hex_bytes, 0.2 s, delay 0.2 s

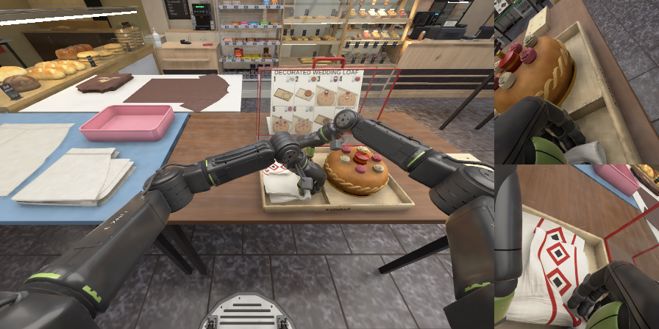R 203 453 478, -1 100 0, -91 -1 42, 20, tips 15 30 124, 21 65 125, 4 65 125, -13 62 122, -28 64 109. L 201 453 330, 2 100 0, -98 2 -20, 21, tips 15 -30 125, 20 -65 125, 4 -65 125, -12 -62 122, -28 -64 109. Base. Camera 480, 0 70 71, 100 0 0

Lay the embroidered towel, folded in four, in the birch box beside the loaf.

801804800800800800CE08008008007F380D8018018148008007D27FF8117E18007FD8047F77F780281ECE6800800800800800800800800800800800800800800800800800800
